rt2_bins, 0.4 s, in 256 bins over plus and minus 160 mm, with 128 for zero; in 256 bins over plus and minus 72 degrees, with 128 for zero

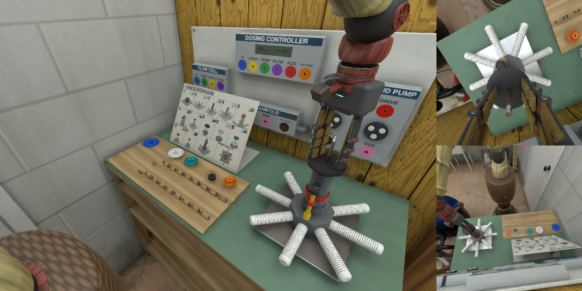R 576 -395 273, 1 -1 -100, 59 81 0, 48. Base. Camera 112 -348 571, 73 39 -56, 45 -89 -3

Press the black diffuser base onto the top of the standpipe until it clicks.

0 126 129 114 128 128 128 162 128 128 128
